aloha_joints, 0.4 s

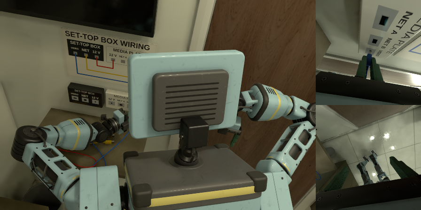R joints 153 54 -88 135 -55 96 -72, 311 -206 243, 1 0 -100, -42 -91 0, 110. L joints -56 135 60 106 90 26 -94, 588 63 139, 51 -86 -1, 1 0 100, 11. Torso joints 376. Base. Camera -306 238 1010, 72 -22 -66, -19 -98 11
[-0.983, 2.362, 1.047, 1.847, 1.571, 0.462, -1.635, 0.10, 2.674, 0.949, -1.530, 2.360, -0.960, 1.682, -1.254, 1.00, 0.376, 0.000, 0.000, 0.000]

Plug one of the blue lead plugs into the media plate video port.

[-0.970, 2.399, 1.025, 1.798, 1.556, 0.479, -1.589, 0.00, 2.671, 0.951, -1.532, 2.358, -0.963, 1.682, -1.257, 1.00, 0.376, 0.000, 0.000, 0.000]
